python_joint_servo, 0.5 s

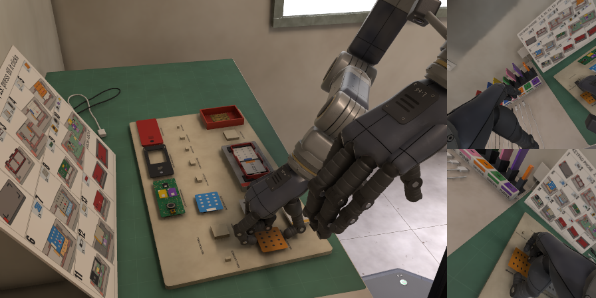R joints -10 32 -47 76 -8 -78 58, 495 65 811, -2 -1 -100, 100 -1 -2, 30, tips 16 16 107, 16 78 108, 6 44 74, -10 40 66, -21 39 60. L joints 26 40 -15 115 18 -115 2, 477 261 1049, 0 0 -100, -100 0 0, 96, tips 15 12 123, 21 -106 124, 4 -106 125, -13 -107 122, -28 -104 102. Torso joints 604. Base. Camera 720 571 1350, -23 -81 -54, -96 27 0
right.servo_j([-0.180, 0.550, -0.828, 1.326, -0.134, -1.363, 1.011])
right.gripper.move(0.030)
right.move_thumb(0.016, 0.016, 0.107)
right.move_index(0.016, 0.078, 0.108)
right.move_middle(0.006, 0.044, 0.074)
right.move_ring(-0.010, 0.040, 0.066)
right.move_little(-0.021, 0.039, 0.060)
left.servo_j([0.445, 0.703, -0.256, 1.999, 0.313, -2.015, 0.042])
left.gripper.move(0.096)
left.move_thumb(0.015, 0.012, 0.123)
left.move_index(0.021, -0.106, 0.124)
left.move_middle(0.004, -0.106, 0.125)
left.move_ring(-0.013, -0.107, 0.122)
left.move_little(-0.028, -0.104, 0.102)
torso.move(0.604)
base.move(0.000, 0.000, 0.000)

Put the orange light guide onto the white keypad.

right.servo_j([-0.179, 0.550, -0.828, 1.324, -0.135, -1.358, 1.010])
right.gripper.move(0.024)
right.move_thumb(0.016, 0.020, 0.106)
right.move_index(0.016, 0.073, 0.108)
right.move_little(-0.022, 0.039, 0.059)
